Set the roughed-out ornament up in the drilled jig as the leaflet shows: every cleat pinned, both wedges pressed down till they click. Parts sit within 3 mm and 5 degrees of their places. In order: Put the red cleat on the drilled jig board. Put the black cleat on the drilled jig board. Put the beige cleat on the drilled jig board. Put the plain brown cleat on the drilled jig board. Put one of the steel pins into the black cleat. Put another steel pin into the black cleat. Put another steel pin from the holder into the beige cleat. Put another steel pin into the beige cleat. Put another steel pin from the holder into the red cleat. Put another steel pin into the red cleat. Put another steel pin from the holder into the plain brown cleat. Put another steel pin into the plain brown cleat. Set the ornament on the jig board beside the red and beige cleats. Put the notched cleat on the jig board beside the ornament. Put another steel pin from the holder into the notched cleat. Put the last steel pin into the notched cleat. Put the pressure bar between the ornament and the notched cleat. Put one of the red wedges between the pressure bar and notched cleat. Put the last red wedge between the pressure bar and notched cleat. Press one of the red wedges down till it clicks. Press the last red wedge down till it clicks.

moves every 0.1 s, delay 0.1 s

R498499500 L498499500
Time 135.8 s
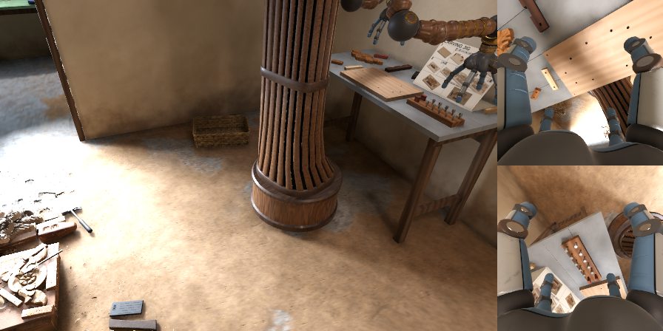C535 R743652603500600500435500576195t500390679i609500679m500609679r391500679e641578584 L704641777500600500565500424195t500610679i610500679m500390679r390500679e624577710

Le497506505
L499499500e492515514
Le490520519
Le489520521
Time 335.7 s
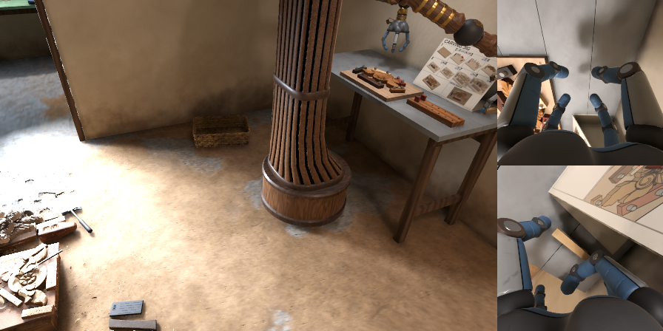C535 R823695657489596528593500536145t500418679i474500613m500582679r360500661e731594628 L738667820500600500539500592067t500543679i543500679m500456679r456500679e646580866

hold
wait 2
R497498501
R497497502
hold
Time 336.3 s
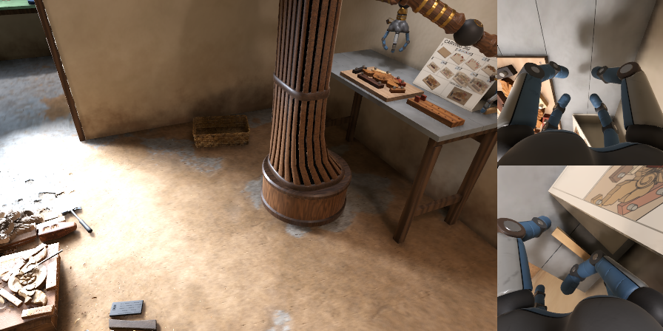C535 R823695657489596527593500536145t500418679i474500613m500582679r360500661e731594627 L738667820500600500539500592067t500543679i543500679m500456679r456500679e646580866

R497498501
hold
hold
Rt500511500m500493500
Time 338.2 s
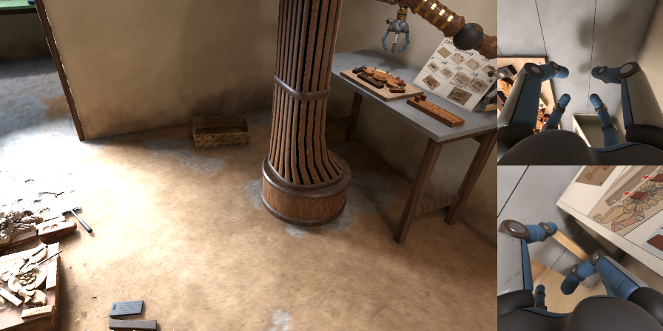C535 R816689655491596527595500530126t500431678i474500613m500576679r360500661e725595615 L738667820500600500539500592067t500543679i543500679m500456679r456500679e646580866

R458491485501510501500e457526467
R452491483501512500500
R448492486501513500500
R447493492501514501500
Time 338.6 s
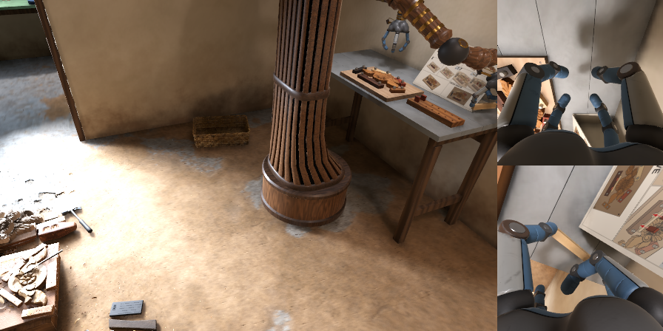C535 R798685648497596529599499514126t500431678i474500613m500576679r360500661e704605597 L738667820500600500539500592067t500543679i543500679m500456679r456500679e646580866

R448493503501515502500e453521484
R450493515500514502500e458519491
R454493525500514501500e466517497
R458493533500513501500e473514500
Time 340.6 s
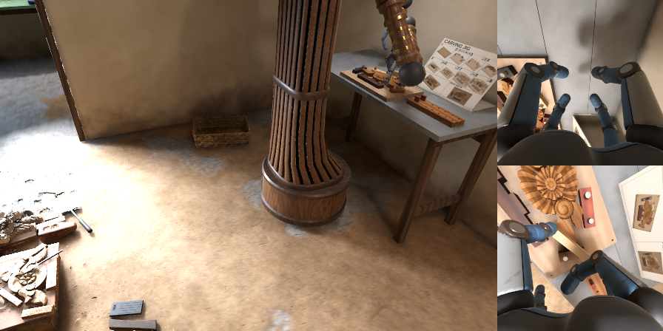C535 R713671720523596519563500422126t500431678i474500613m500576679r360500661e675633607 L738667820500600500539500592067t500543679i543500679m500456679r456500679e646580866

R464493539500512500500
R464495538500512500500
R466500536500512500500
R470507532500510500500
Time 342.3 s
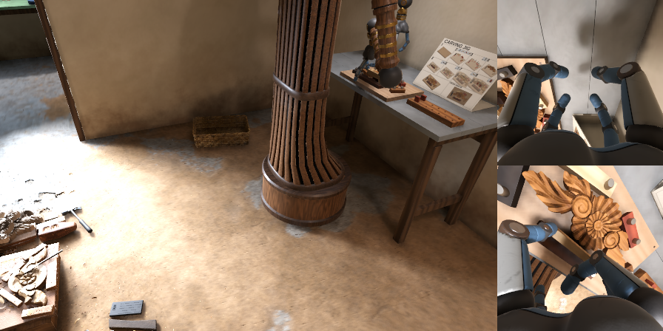C535 R689681747527596511538500407126t500431678i474500613m500577679r360500661e666649641 L738667820500600500539500592067t500543679i543500679m500456679r456500679e646580866

hold
R499500499
hold
R499502500500501500500
R499506502
R499510502500501500500
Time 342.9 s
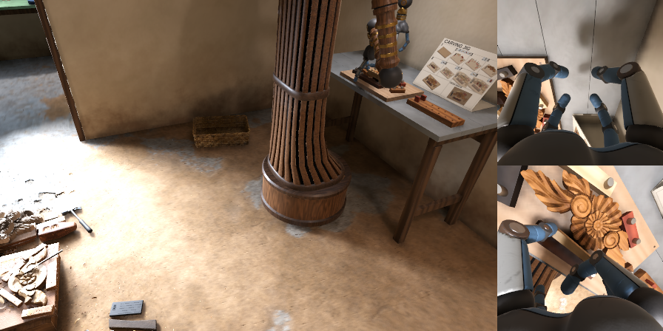C535 R689682747527596511537500407126t500431678i474500613m500577679r360500661e666649640 L738667820500600500539500592067t500543679i543500679m500456679r456500679e646580866

R499512501
R499512499
R499510498
R499507499
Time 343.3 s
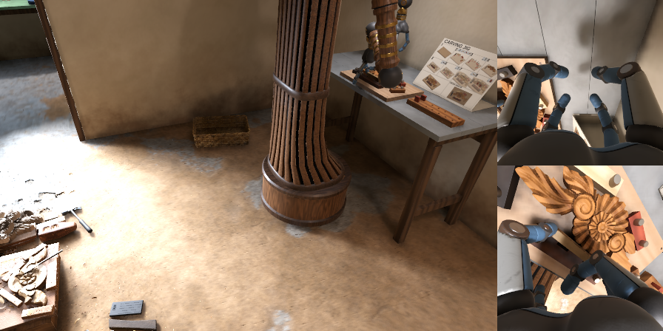C535 R689687747527596511536500407126t500431678i474500613m500577679r360500661e666648640 L738667820500600500539500592067t500543679i543500679m500456679r456500679e646580866

hold
hold
hold
Rt500491500m500506500
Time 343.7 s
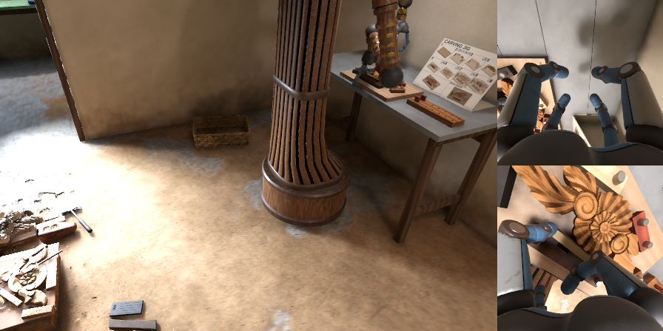C535 R689689748527596511536500407126t500431678i474500613m501577679r360500661e667648639 L738667820500600500539500592067t500543679i543500679m500456679r456500679e646580866

hold
Rt500491500m500506500
Rt500492500m500504500
Rm500501500
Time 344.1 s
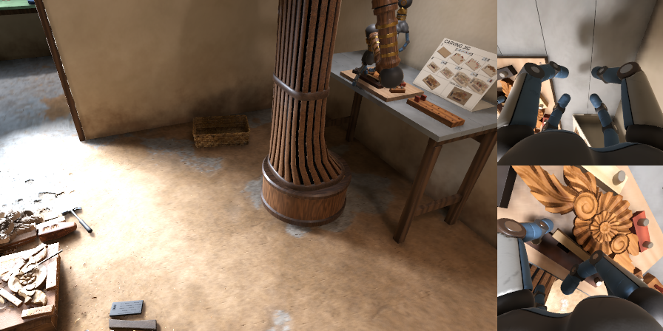C535 R689689747527596511536500407140t500422678i474500613m501582679r360500661e667648639 L738667820500600500539500592067t500543679i543500679m500456679r456500679e646580866

hold
hold
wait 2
R500492498
R501485497
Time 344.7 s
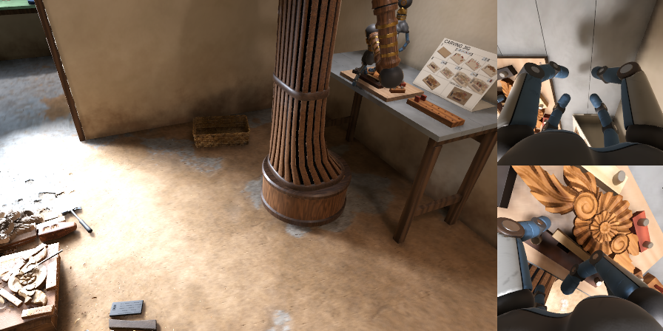C535 R689689747527596511536500407146t500417679i474500613m501583679r360500661e667648639 L738667820500600500539500592067t500543679i543500679m500456679r456500679e646580866

R500483497
R500485497
R500490498
hold
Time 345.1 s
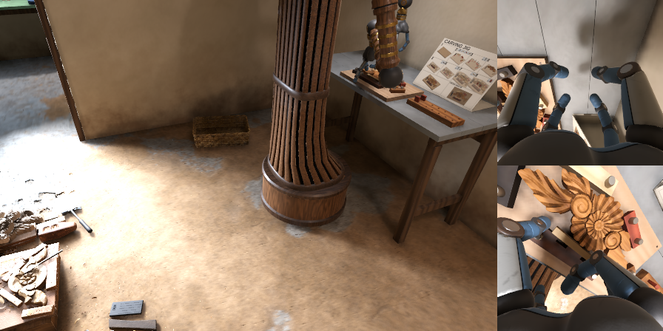C535 R690683747527596511536500407146t500417679i474500613m501583679r360500661e667648640 L738667820500600500539500592067t500543679i543500679m500456679r456500679e646580866

hold
hold
Ri500500501m499500500
Rt500496501i510500523m499504500r499500499
Rt500489502i561500567m500513501r497500498
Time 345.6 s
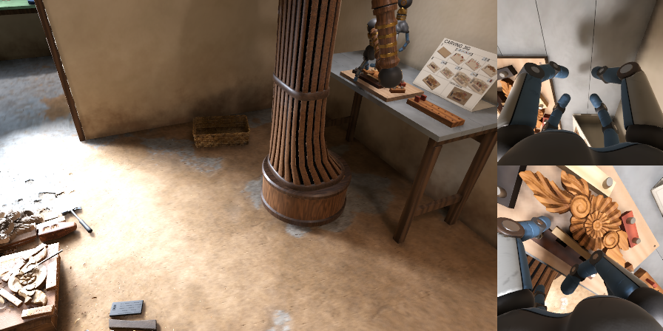C535 R690682747527596511536500407146t500417679i474500614m500583679r360500661e666649641 L738667820500600500539500592067t500543679i543500679m500456679r456500679e646580866

Rt500480501i634500562m500521500r495500497
Rt500478499i650500526m500521499r499500500
Rt500485499i611500489m500515499r500500501
Rt500493499i551500479r499500499
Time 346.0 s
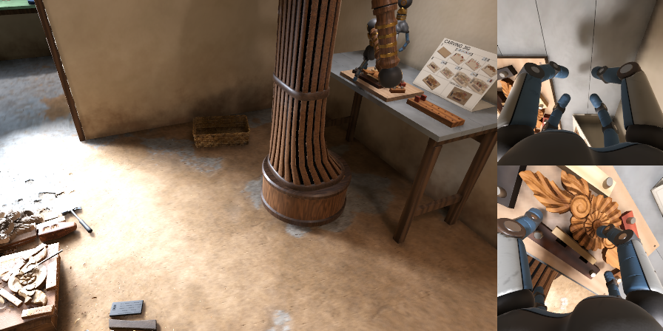C535 R690682747527596511536500407185t500398680i585500687m500602680r356500658e666649641 L738667820500600500539500592067t500543679i543500679m500456679r456500679e646580866

Rt500498500i518500488r497500498
Rt500499500i509500493
R500499498t500507500i511500491m500497500
R501496495500496500500t500513500m500491500
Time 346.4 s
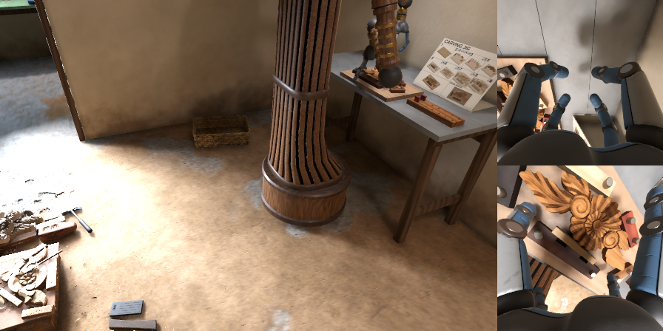C535 R690682747527596511536500407195t500390679i638500665m500610679r354500657e666649641 L738667820500600500539500592067t500543679i543500679m500456679r456500679e646580866

R503493491500490501500m500489500
R507494485499483502500t500508499m500490499e514491479
R510496481499477502500t500505500m500490499e519485470
R512498478499474502500t500505500m500490499
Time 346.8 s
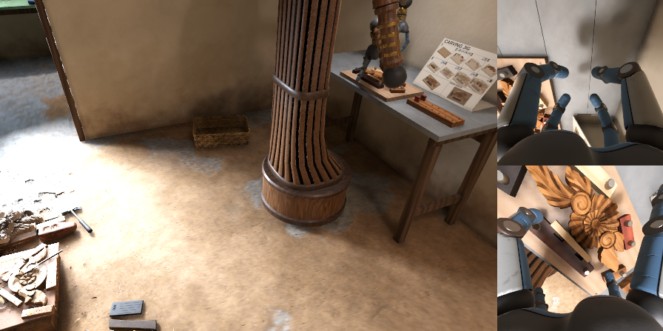C535 R691680743524596514550500413175t500403679i646500658m500598679r354500657e671646635 L738667820500600500539500592067t500543679i543500679m500456679r456500679e646580866

R512500476499473502500t500505500m500488500
R512500476498472502500t500506500m500488500
R512499477498472502500t500507500m500487500
R511500477498472502500t500508500m500488500
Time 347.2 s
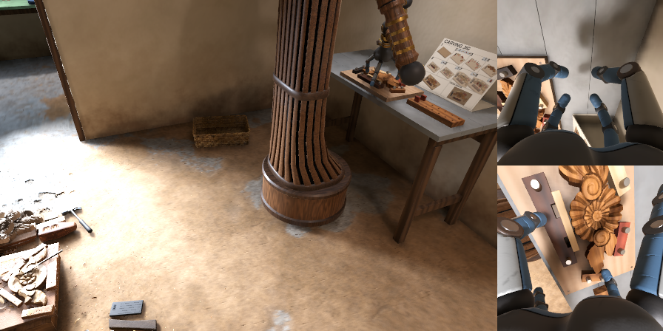C535 R696680733515597519581499442155t500410679i646500658m500585679r354500657e683635619 L738667820500600500539500592067t500543679i543500679m500456679r456500679e646580866

R511500477498472502500t500508500m500488500
R512500477498473502500t500508500m500488500
R512500477497473501500t500508500m500488500
R512500478497472500500t500508500m500488500
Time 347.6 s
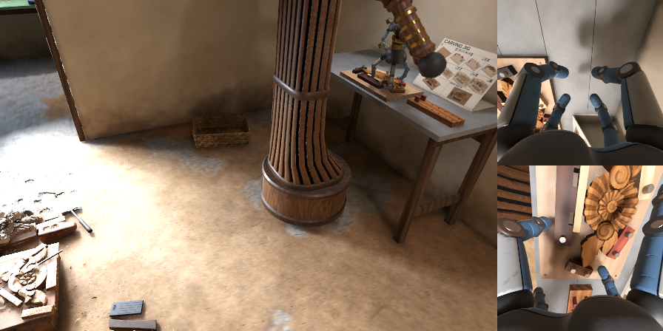C535 R701680724504598520598500481130t500420679i646500658m500570679r354500657e694621606 L738667820500600500539500592067t500543679i543500679m500456679r456500679e646580866

R512500478497472501500t500508500m500488500
R511500478497473501500t500510500m500488500
R511500478498473500500t500512500m500488500
R511500478498472499500t500512500m500488500
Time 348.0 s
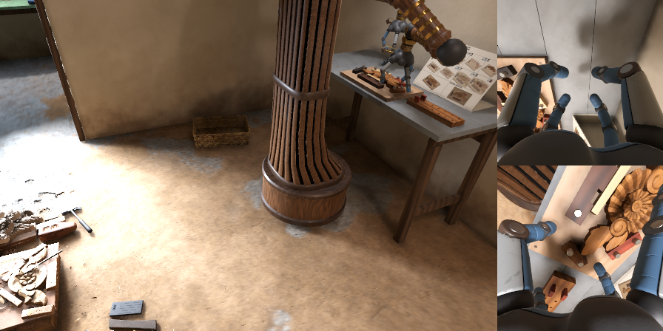C535 R707680714496599515597500525106t500431679i646500658m500556679r354500657e705605599 L738667820500600500539500592067t500543679i543500679m500456679r456500679e646580866

R511500478497472499500t500512500m500488500
R511499478497473499500t500512500m500488500
R511500478498473499500t500512500m500488500
R510500478498472498500t500512500m500488500e517466498
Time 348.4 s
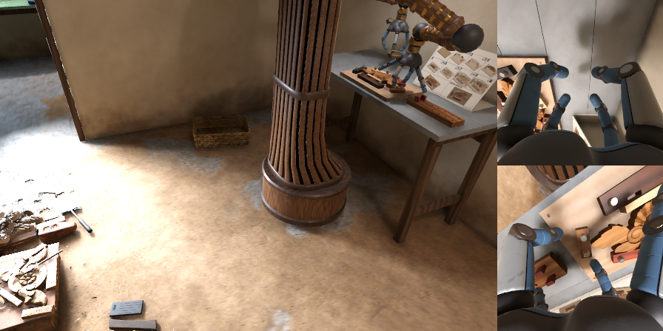C535 R712680704492599509577500564076t500446679i646500658m500542679r354500657e714590595 L738667820500600500539500592067t500543679i543500679m500456679r456500679e646580866

R510500478498472498500t500512500m500495500e516466499
R510499479499472498500t500512500m500495500e513467498
R510499479499473498500t500513500
R510499478499473497500t500502499m500494498r501500501
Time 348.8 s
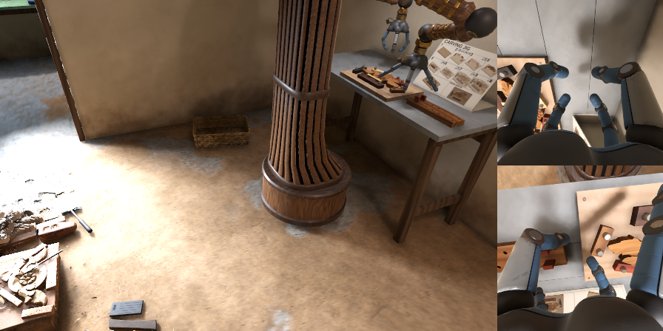C535 R717681694493600503542500591051t500461679i646500658m500532679r354500657e720574593 L738667820500600500539500592067t500543679i543500679m500456679r456500679e646580866

R510500478499472497500t500502500m500499500
R510500478499472497500t500502499m500499499
R510500478500473498500t500507498i499500501m500495498r502500502
R509501479500475498500t500502500i500500499m500501500r500500499
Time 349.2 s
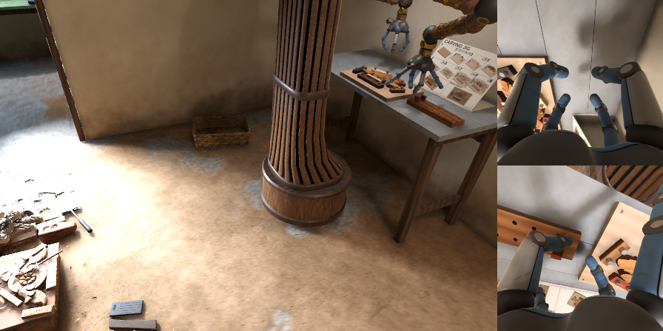C535 R722681684496600500500500600042t500467679i646500658m500529678r354500658e722562592 L738667820500600500539500592067t500543679i543500679m500456679r456500679e646580866

R508503481500477498500m500499500
R506506487500483498500t500502499i499500501m500495498r502500501
R504507492500490498500t500499500i503500497m500501500r497500497
R501504496500495499500t500500501i505500496m500503502
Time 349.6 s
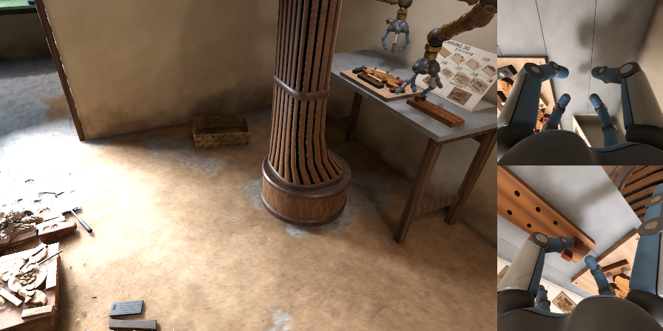C535 R726683676499600500466500594037t500470678i642500662m500527677r359500662e722553590 L738667820500600500539500592067t500543679i543500679m500456679r456500679e646580866

Rm500505502r492500492
Rr495500496
Rr495500496
Rr495500496
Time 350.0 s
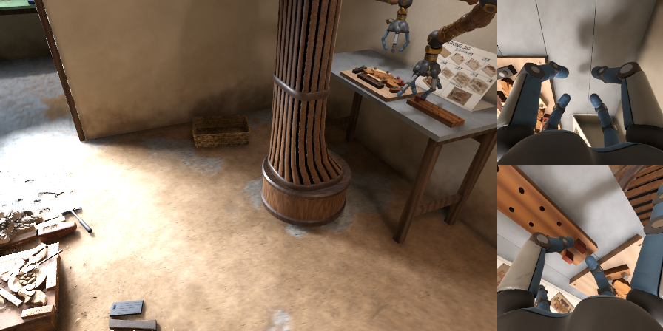C535 R727684674500600500462500592040t500470679i646500658m500529679r358500661e722553590 L738667820500600500539500592067t500543679i543500679m500456679r456500679e646580866

Rr498500498
R498500501
R498500502
hold
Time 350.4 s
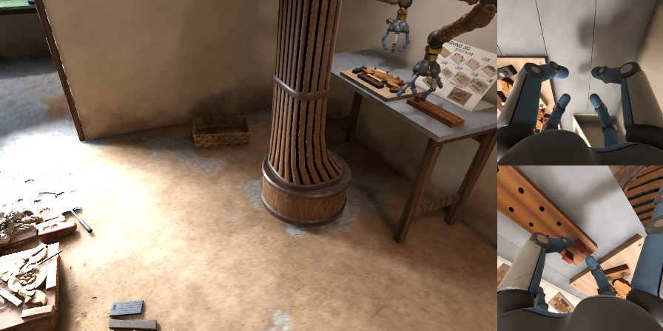C535 R727684675500600500462501592040t500470679i646500657m500530679r354500658e722553590 L738667820500600500539500592067t500543679i543500679m500456679r456500679e646580866

hold
hold
R499504500t500506500m500495500
R499509500501499501500
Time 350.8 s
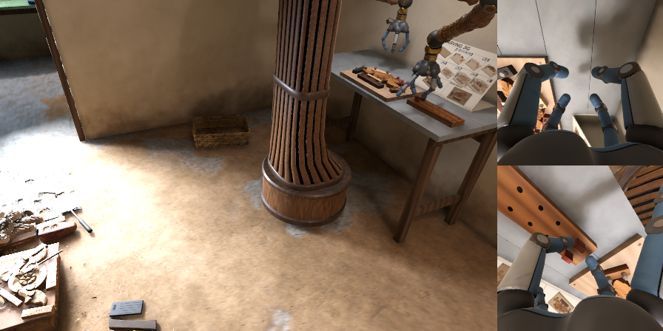C535 R727684675500600500462501592040t500470679i646500657m500530679r354500658e723553590 L738667820500600500539500592067t500543679i543500679m500456679r456500679e646580866

R499510500t500506499
R499509499t500506500m500495500
R499505500t500505500m500495500
R499501500t500505500m500495500
